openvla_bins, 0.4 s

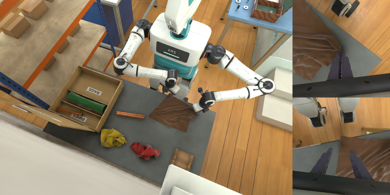R 152 -19 1236, 1 41 91, 74 61 -28, 55. L 358 105 1208, 2 40 91, 92 -36 14, 3. Base. Camera 1983, -2 -41 -91

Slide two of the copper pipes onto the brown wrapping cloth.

132 137 151 129 128 129 88 128 128 128 128 128 128 8 128 128 128
